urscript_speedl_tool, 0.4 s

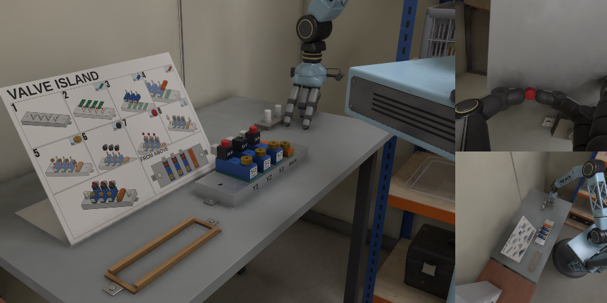R 258 455 1372, 0 100 0, -46 0 -89, 14, tips 0 -21 158, 30 118 163, 0 16 160, -30 117 163. Base. Camera 460, 0 39 92, 100 1 0

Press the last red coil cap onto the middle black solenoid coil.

speedl(in_tool([0.000, 0.001, -0.001, 0.00, 0.00, 0.00]), a=5)
rq_move(255)
set_thumb([0.000, 0.000, 0.000])
set_index([0.000, -0.016, 0.009])
set_middle([0.000, 0.000, 0.000])
set_ring([0.000, -0.009, 0.005])
set_base([0.000, 0.000, 0.000])
